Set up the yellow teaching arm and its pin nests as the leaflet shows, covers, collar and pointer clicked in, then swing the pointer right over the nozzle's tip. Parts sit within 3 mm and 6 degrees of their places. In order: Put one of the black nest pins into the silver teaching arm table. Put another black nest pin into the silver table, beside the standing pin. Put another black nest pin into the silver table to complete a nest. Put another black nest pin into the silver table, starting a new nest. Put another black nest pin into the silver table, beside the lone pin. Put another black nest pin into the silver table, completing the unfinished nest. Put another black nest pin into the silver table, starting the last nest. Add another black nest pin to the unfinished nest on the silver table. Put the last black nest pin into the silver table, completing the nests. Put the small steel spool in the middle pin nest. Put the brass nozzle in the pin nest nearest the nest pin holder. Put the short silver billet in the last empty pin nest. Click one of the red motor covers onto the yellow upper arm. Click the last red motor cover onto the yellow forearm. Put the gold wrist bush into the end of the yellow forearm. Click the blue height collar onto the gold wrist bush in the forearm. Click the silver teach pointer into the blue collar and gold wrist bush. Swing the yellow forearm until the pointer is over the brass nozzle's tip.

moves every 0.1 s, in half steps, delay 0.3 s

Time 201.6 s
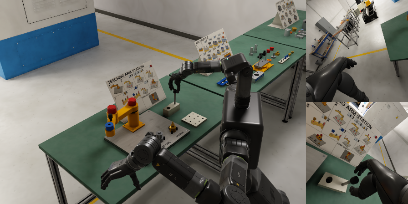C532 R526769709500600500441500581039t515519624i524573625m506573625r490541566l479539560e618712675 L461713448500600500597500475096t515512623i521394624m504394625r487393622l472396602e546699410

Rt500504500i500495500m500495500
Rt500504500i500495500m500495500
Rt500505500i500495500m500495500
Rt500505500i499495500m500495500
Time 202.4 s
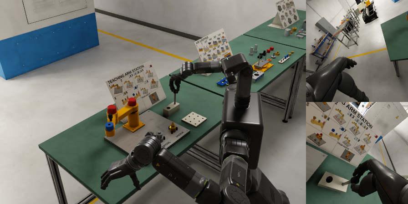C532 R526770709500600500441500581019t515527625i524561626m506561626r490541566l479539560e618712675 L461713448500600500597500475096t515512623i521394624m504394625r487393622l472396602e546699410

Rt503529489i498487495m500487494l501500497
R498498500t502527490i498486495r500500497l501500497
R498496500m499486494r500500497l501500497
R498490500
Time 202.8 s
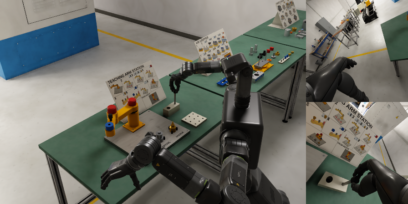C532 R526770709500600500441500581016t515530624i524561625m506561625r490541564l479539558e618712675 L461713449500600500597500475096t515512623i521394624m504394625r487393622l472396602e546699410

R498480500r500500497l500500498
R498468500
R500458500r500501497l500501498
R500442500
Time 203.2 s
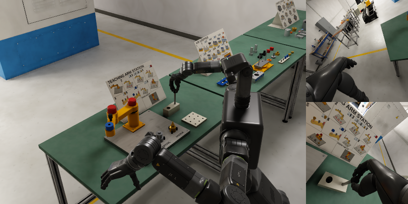C532 R526769709500600500441500581015t515530624i524560625m506560625r490540561l480539555e618712675 L461713449500600500597500475096t515512623i521394624m504394625r487393622l472396602e546699410

R498430496498500500500
R486424484r499501498l500501499
R471426464500498500500
R453434443500494500500
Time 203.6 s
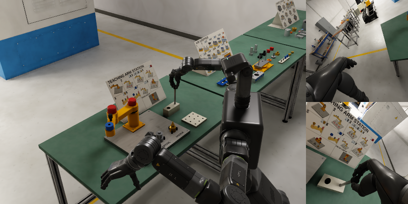C532 R526760709500600500441500581015t515530624i524560625m506560625r491541558l479540553e618712674 L461713449500600500597500475096t515512623i521394624m504394625r487393622l472396602e546699410

R441442425500492498500r500502499l500501499
R433454413500492498500
R429460409500490500500e426494509 Le502500500
R429462407500488500500
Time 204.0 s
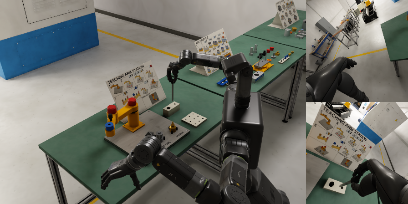C532 R520746701500600500439500579015t515530624i524560625m506560625r490542556l479541552e614712676 L461713449500600500597500476096t515512623i521394624m504394625r487393622l472396602e546699410

R431462411500486500500
R431466409500484500500
R431464409498482500500
R431464409498482500500
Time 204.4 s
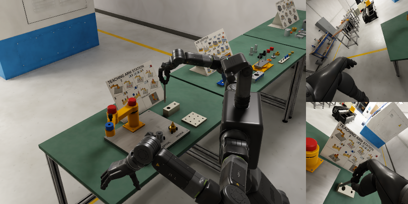C532 R506738683500600500434500575015t515530624i524560625m506560625r490543556l478542551e600711677 L461713448500600500597500475096t515512623i521394624m504394625r487393622l472396602e547698410

R431462409500482500500
R431464411500482500500
R431462409500480500500
R431464409500480500500e415472465
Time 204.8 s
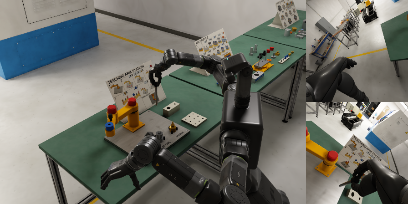C532 R492732665500600499425501566015t515530624i524560625m506560625r490543556l478542551e583709676 L461713448500600500597500475096t515512623i521394624m504394625r487393622l472396602e547698410

R433464411500480500500
R433462411500480502500
R433462409500480502500
R433464409500480502500
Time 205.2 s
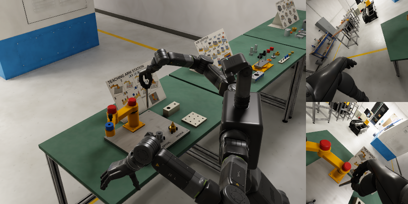C532 R478725648501600500417501556015t515530624i524560625m506560625r490543556l478542551e565705671 L460714448500600500597500476096t515512623i521394624m504394625r487393622l472396602e547698410

R433464411500480500500
R433462411498482500500
R435462411498482502500
R435462411500484502500
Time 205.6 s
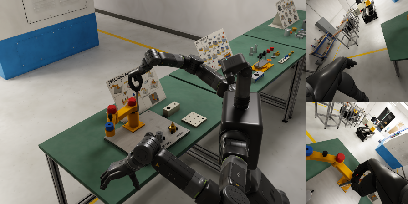C532 R465718630501600500410501544015t515530624i524560625m506560625r490543556l478542551e549700661 L460714448500600500597500476096t515512623i521394624m504394625r487393622l472396602e547698410

R435464413500486502500
R435464413500488502500
R435462413500488502500
R437464413500490502500
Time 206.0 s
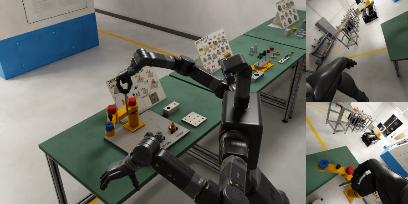C532 R451711612501600500406501533015t515530624i524560625m506560625r490543556l478542551e535694647 L460714448500600500597500476096t515512623i521394624m504394625r487393622l472396602e547698410

R439468415500492502500
R451484433500494502500
R465494455
R482500478
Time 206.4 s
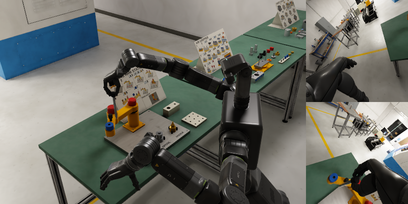C532 R437704594501600500403501526015t515530624i524560625m506560625r490543556l478542551e525688627 L460714448500600500597500475096t515512623i521394624m504394625r487393622l472396602e547698410

R494498492
hold
hold
hold
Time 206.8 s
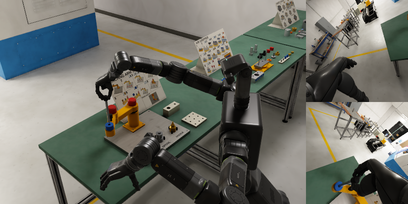C532 R430704585501600500403501524015t515530624i524560625m506560625r490543556l478542551e521685611 L460714448500600500597500475096t515512623i521394624m504394625r487393622l472396602e547698410

hold
hold
hold
R508496504
